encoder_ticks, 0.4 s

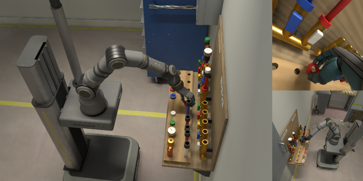R joints 4 32 25 105 -76 39 103, 550 78 82, 3 -2 -100, 88 -47 4, 27, tips 13 19 105, 20 58 105, 6 58 105. Torso joints 453. Base. Camera 516 -925 1348, -15 64 -76, 99 15 -7
2092,2416,2330,3247,1179,2491,3218,27,13,19,105,20,58,105,6,58,105,453,0,0,2048

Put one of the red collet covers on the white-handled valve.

2176,2281,2405,3194,1408,2561,2951,12,13,29,102,20,53,104,6,53,104,453,0,0,2048
